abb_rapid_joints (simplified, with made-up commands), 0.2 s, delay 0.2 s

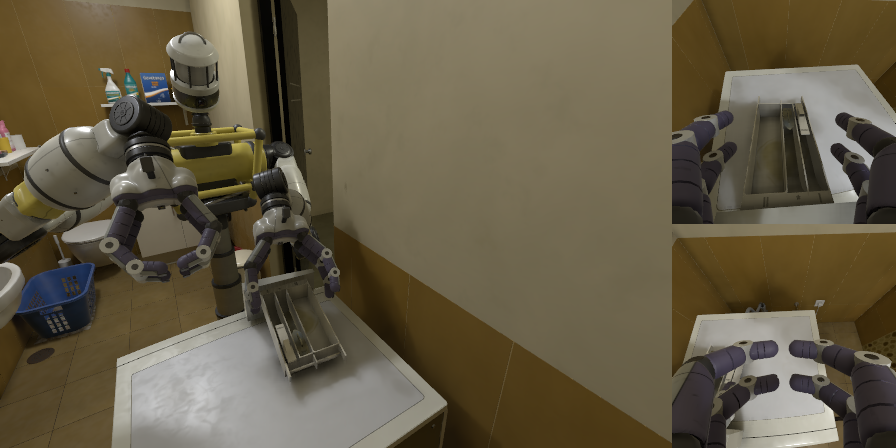R joints 87 30 -57 91 -129 100 -38, 926 -275 288, 63 -6 -77, -9 -100 0, 14, tips 30 -20 211, 29 20 211, -29 21 211, -29 -20 211. L joints 49 -8 -29 96 3 -97 113, 896 -26 131, 72 -19 -67, -22 -97 4, 171, tips 29 99 235, 29 -98 235, -29 -98 235, -29 98 235. Torso joints 545. Camera 1507 -304 588, -77 51 -38, 56 83 -2
T_ROB_R: MoveAbsJ [86.6,30.0,-57.0,91.3,-128.5,100.1,-38.2], v10, fine, tool0;
T_ROB_R: g_MoveTo 14.3;
T_ROB_R: Set_thumb [29.5,-20.1,210.7];
T_ROB_R: Set_index [29.5,19.8,210.7];
T_ROB_R: Set_middle [-29.5,20.7,210.7];
T_ROB_R: Set_ring [-29.5,-20.2,210.8];
T_ROB_L: MoveAbsJ [49.5,-8.4,-29.0,96.4,3.4,-96.8,113.1], v10, fine, tool0;
T_ROB_L: g_MoveTo 170.7;
T_ROB_L: Set_thumb [29.3,98.5,234.6];
T_ROB_L: Set_index [29.5,-97.8,235.1];
T_ROB_L: Set_middle [-29.5,-97.8,234.9];
T_ROB_L: Set_ring [-29.5,98.0,234.6];
Set_torso [545.1];

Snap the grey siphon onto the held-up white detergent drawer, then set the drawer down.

T_ROB_R: MoveAbsJ [86.7,30.0,-57.0,91.3,-128.5,100.1,-38.2], v10, fine, tool0;
T_ROB_R: g_MoveTo 14.2;
T_ROB_R: Set_thumb [29.5,-19.6,210.3];
T_ROB_R: Set_index [29.5,19.1,210.3];
T_ROB_R: Set_middle [-29.5,20.9,211.1];
T_ROB_R: Set_ring [-29.5,-19.6,210.4];
T_ROB_L: MoveAbsJ [48.4,-7.7,-28.8,100.0,3.0,-94.3,112.7], v80, fine, tool0;
T_ROB_L: g_MoveTo 171.0;
T_ROB_L: Set_thumb [29.3,98.7,234.5];
T_ROB_L: Set_index [29.5,-98.3,234.8];
T_ROB_L: Set_middle [-29.5,-98.7,234.8];
T_ROB_L: Set_ring [-29.5,97.8,234.3];
